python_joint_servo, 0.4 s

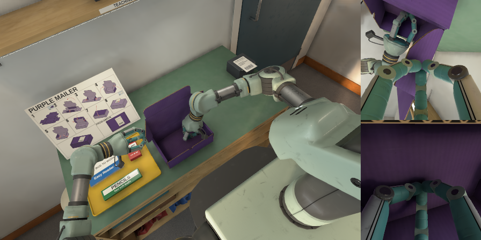R joints 69 27 -91 97 92 -72 32, 491 -26 836, 8 34 -94, 50 80 33, 0, tips 0 -6 143, 7 5 146, -6 5 145. L joints 45 48 -44 93 133 -73 -81, 527 154 983, 14 -87 -47, 59 45 -67, 4, tips 0 11 147, 8 -3 146, -9 -5 146. Torso joints 408. Base. Camera 51 164 1670, 54 -21 -82, -53 -84 -13
right.servo_j([1.198, 0.480, -1.586, 1.699, 1.601, -1.263, 0.553])
right.gripper.move(0.000)
right.move_thumb(0.000, -0.006, 0.143)
right.move_index(0.007, 0.005, 0.146)
right.move_middle(-0.006, 0.005, 0.145)
left.servo_j([0.786, 0.839, -0.767, 1.616, 2.324, -1.269, -1.409])
left.gripper.move(0.004)
left.move_thumb(0.000, 0.011, 0.147)
left.move_index(0.008, -0.003, 0.146)
left.move_middle(-0.009, -0.005, 0.146)
torso.move(0.408)
base.move(0.000, 0.000, 0.000)

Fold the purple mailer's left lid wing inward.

right.servo_j([1.191, 0.477, -1.587, 1.688, 1.602, -1.260, 0.544])
right.move_thumb(0.000, -0.008, 0.144)
right.move_index(0.004, 0.003, 0.144)
right.move_middle(-0.004, 0.002, 0.143)
left.servo_j([0.673, 0.824, -0.779, 1.913, 1.803, -0.876, -1.127])
left.gripper.move(0.007)
left.move_index(0.011, -0.007, 0.148)
left.move_middle(-0.009, -0.006, 0.147)
